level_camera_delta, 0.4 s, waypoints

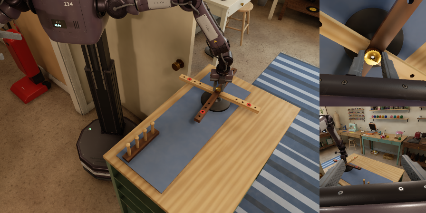R -499 495 713, 99 7 -9, -9 -6 -99, 110. L 322 980 1010, 0 100 0, 99 0 -12, 31. Base. Camera 1087, 0 74 67, 100 0 0

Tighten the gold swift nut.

R500500500500500500500 L500500500500609500469 B500500500
